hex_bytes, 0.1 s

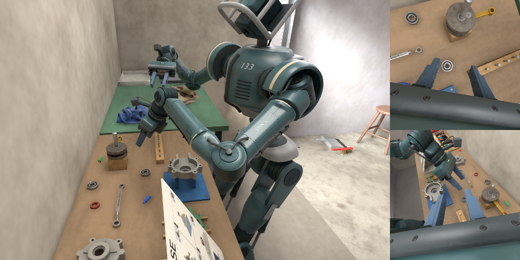R -145 286 993, -10 45 -89, -100 -3 9, 36. L -179 439 811, -44 86 24, 39 -6 92, 56. Base. Camera 598, 1 44 90, 100 -2 0

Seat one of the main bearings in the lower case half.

7F48908D7787746879AB779C7EE8E687D7CD7847CB800800800
